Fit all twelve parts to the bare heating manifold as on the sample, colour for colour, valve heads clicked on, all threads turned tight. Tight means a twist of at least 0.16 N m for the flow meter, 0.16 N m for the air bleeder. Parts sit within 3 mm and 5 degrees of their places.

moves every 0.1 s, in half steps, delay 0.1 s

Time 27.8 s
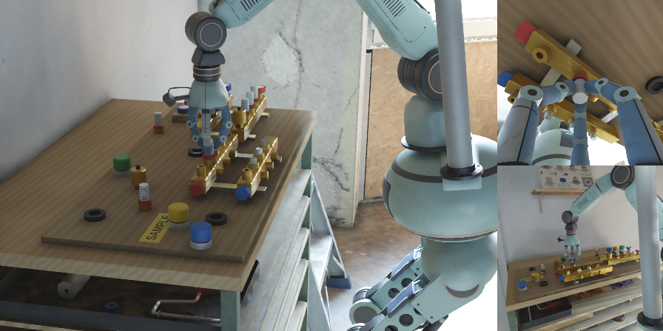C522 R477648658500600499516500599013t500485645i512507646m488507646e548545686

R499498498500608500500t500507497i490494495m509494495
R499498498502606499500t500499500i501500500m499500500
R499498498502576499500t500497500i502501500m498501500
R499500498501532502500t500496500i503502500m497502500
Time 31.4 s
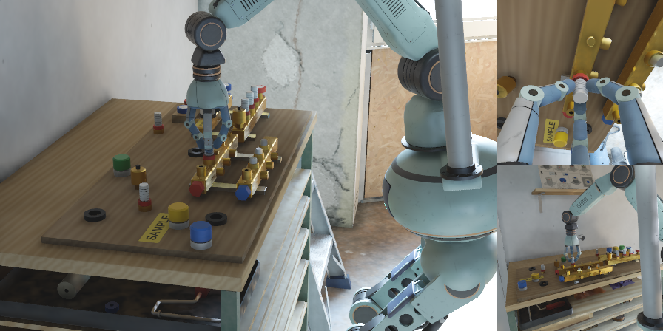C522 R477648658500600500590500456017t500484647i514509647m485509646e548545686

Rt500510495i488492493m511494494
R500500500500502500500t500512494i485491491m513492492
R500500500500532500500i486491491
R500500500500576500500t500512493i485490490m514492491
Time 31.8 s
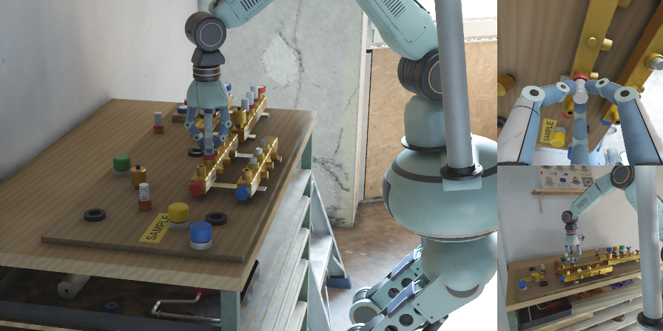C522 R477648658500600500589500454014t500485646i513508646m487508645e548545686

R500500500500602500500t500513493
R500498500500606500500t500514492i482489489m515490490
R500498500500608500500t500516491i480488487m517489489
R500498500500608500500t500518489i478487484m520487486
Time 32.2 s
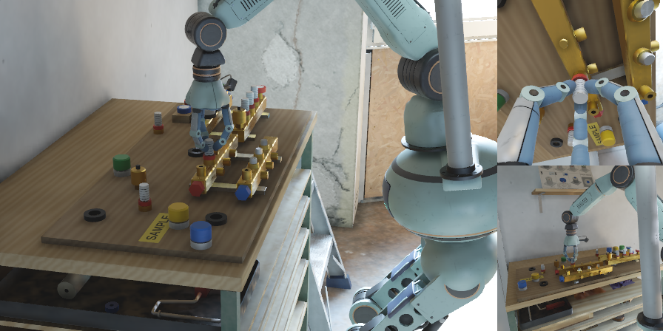C522 R477648658500600499535499406013t500486646i513507646m488508645e548545686

R502498499500608500500i477486484
R501498497502606499500
R499498498502606499500
R500498500500608500500
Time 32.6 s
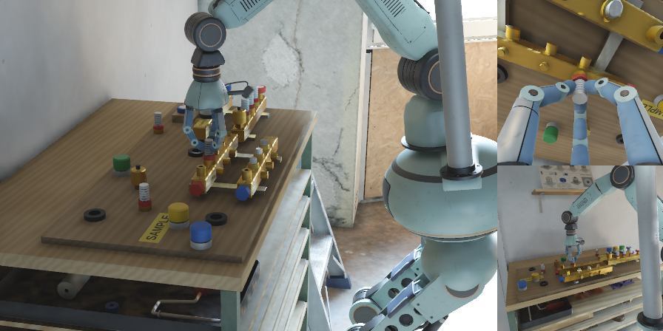C522 R477648658501600500457500410013t500485646i512507646m488507645e548545686

R500498500501608502500
R500498500501608502500
R502498499500608500500
R502498499500606500500
